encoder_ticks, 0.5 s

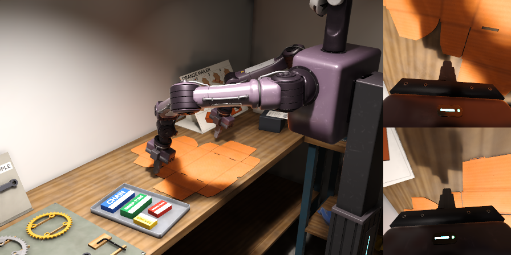R joints 83 16 -114 58 -53 -3 44, 642 -120 893, 26 3 -97, -97 -3 -26, 0. L joints 84 43 -114 76 -50 -8 46, 591 300 891, 25 3 -97, -95 -20 -25, 0. Torso joints 834. Base. Camera -602 1311 1770, 64 -65 -41, -71 -70 1
2991,2228,754,2709,1449,2019,2549,0,3009,2543,746,2918,1475,1961,2566,0,834,0,0,2048

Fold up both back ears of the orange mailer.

2947,2200,744,2647,1482,2023,2528,0,2963,2516,743,2869,1515,1961,2551,0,834,0,0,2048
